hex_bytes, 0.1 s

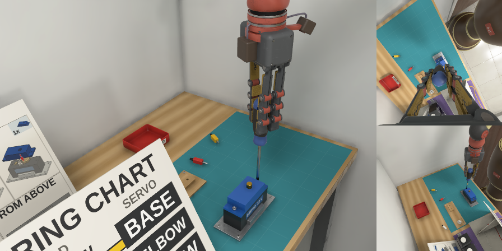R 119 393 617, 0 100 -1, 41 -1 -91, 32. Camera 613, -3 55 84, 100 5 0

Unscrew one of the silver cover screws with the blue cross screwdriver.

8047F47FF7FB7FC539D46
